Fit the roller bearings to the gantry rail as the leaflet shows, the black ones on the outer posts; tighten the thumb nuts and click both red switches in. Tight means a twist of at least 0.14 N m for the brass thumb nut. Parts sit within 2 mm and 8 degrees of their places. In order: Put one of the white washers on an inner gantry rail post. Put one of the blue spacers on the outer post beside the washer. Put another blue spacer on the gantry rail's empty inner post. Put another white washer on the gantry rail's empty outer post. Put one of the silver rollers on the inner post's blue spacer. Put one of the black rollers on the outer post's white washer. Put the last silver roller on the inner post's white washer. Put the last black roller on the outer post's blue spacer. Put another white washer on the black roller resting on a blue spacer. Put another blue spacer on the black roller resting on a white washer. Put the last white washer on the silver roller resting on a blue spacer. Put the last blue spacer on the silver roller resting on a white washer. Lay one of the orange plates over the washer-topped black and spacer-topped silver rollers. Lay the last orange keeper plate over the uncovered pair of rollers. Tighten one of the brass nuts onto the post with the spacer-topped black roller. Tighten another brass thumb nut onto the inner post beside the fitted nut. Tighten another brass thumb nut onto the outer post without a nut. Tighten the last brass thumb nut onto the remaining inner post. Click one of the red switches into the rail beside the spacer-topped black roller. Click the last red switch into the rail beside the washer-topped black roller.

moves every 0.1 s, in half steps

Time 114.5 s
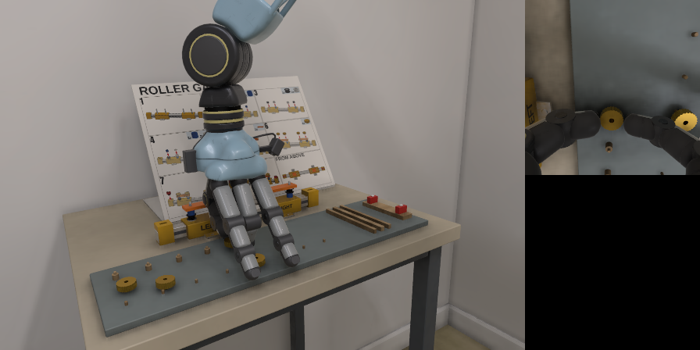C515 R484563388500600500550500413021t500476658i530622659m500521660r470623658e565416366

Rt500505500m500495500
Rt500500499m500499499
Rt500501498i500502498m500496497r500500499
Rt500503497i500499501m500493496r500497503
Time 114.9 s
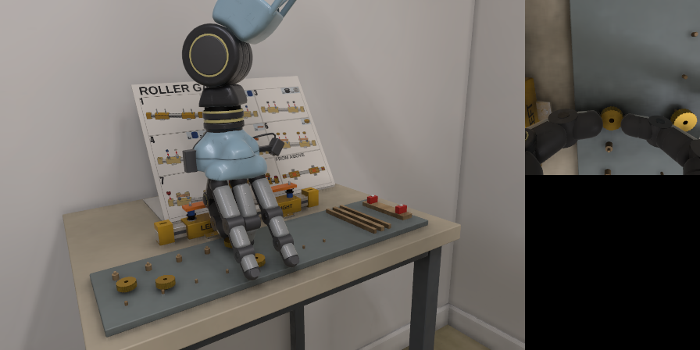C515 R484563388500600500550500413017t500478658i530621660m500518660r470621660e565415366

Rt500503498i500497503m500495498r500495504
Rt500504498i500495504m500494498r500495504
R499488501500496500500i500494505m500493497r500494504
R497470503500492500500t500505498i500494505m500492497r500492506
R485454517500480500500i500493505r500492505
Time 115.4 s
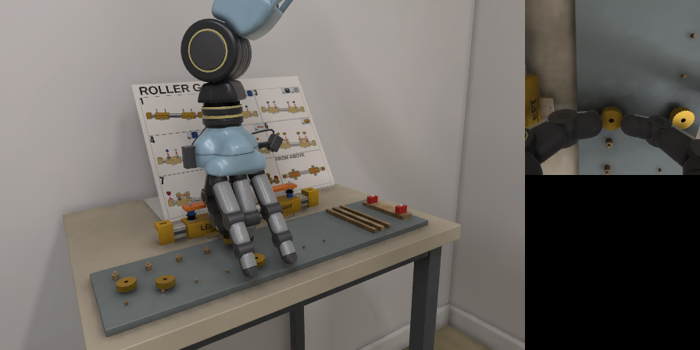C515 R484561388500600500553500415017t500478658i530614666m500518660r470613666e565414366

R466448534500462500500r500492505
R450454552500446500500m500492496r500493505
R441462560500442500500i500501500r500492505
R442466560500444500500r500496502
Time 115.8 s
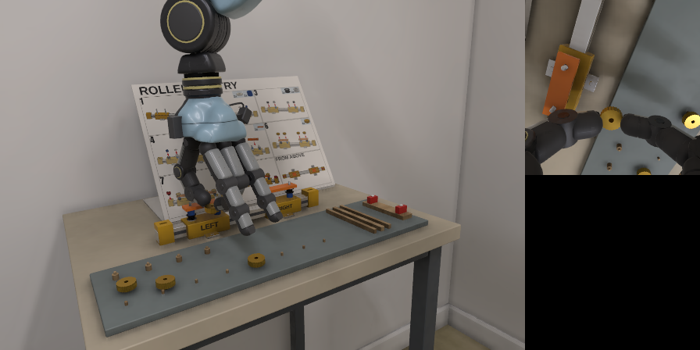C515 R475550398500600500578500438017t500478658i530607671m500518660r470604673e567419371

R446470553500450500500r500501499
R458482540500460500500i500498501r500499500e490552518
R471494525500474500500t500506497i500496502r500497501e502554528
R483502516501488501500e510542529
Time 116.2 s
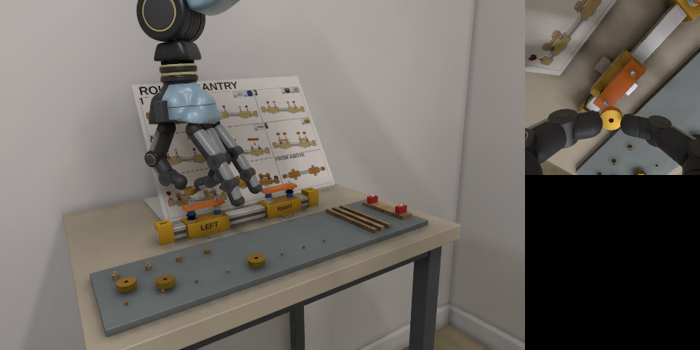C515 R466546407501600499593499464017t500478658i530605671m500518660r470601674e565431375

Ri500496502r500496502e508520517
Ri500495502r500496502
hold
Ri500495502r500497501
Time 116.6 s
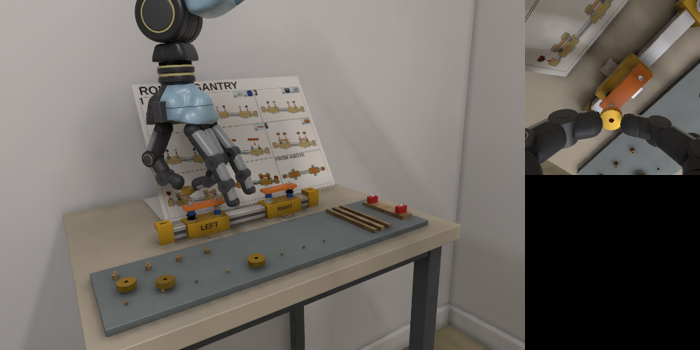C515 R465546408500600500594499465017t500478658i530599674m500518660r470596676e566434378

R501504501i500495502
R500508500
R500512500
R500514500
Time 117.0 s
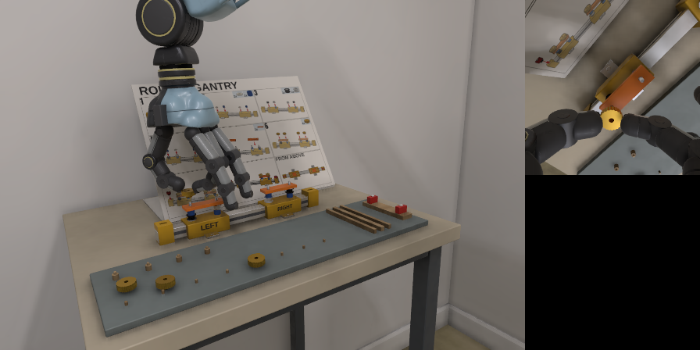C515 R465548408500600500594500465017t500478658i530595676m500518660r470594676e566435378

R501514499500498500500
R501512499
R500508500
R500506500
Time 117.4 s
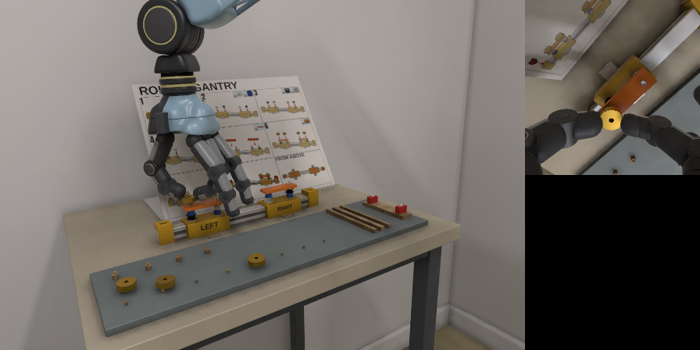C515 R465551408500600500594500466017t500478658i530595676m500518660r470594676e565436378

hold
hold
R500500500500518500500
R500500500500538500500
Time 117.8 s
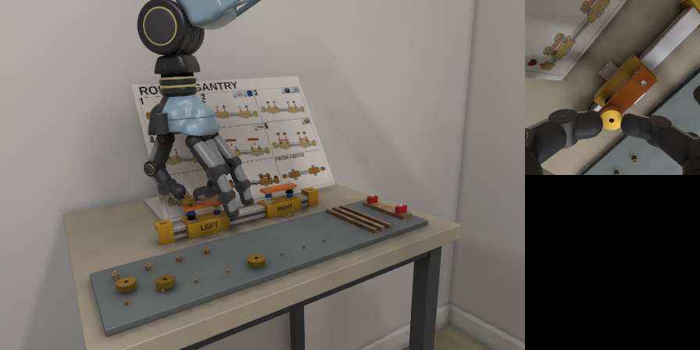C515 R465551408500600500592500461017t500478658i530595676m500518660r470594676e565436378

R500500500500560500500
R500500500500578500500
R500500500500588500500
R500500497501590499500
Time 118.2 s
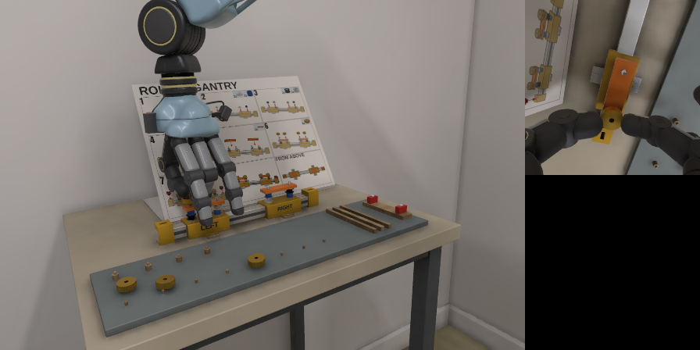C515 R465551408500600499560500420017t500478658i530595676m500518660r470594676e563433375

R499500499501590499500
R499500499500592500500
R499500499500592500500
R499500499500592500500
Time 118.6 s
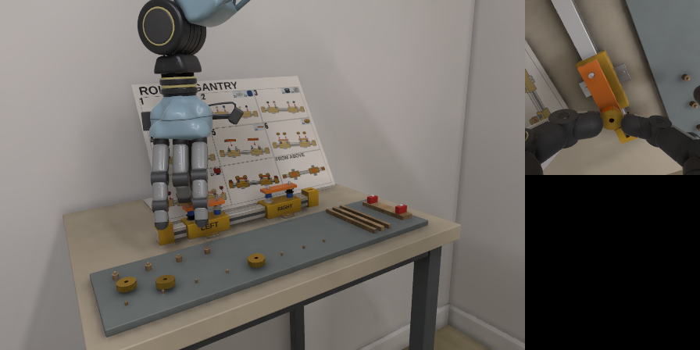C515 R465551408500600499497499400017t500478658i530595676m500518660r470594676e560430370

R499500499501592499500
R499500499501592499500
R497500500500590500500
R499500501500590500500
